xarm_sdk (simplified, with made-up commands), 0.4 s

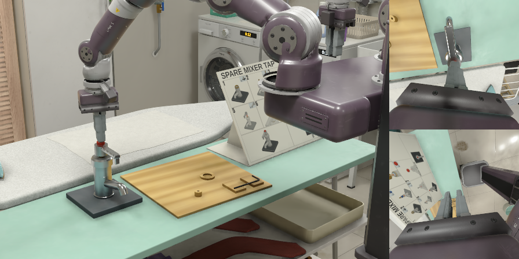R 311 -227 1219, 0 -1 -100, -100 1 0, 14. L 506 412 1046, 0 -1 -100, 30 95 -1, 0. Base. Camera -834 1079 1621, 76 -55 -35, -58 -81 0
right.set_servo_cartesian([310.6, -226.6, 1219.1, 179.9, -0.6, -90.6])
right.set_gripper_position(130)
left.set_servo_cartesian([506.4, 411.7, 1046.2, -179.5, 0.1, 162.5])
left.set_gripper_position(0)
base.move(0.0, 0.0, 0.0)

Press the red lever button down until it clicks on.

right.set_servo_cartesian([310.6, -226.5, 1219.1, 180.0, -0.6, -90.6])
left.set_servo_cartesian([506.6, 412.0, 1040.4, -179.5, 0.1, 162.5])
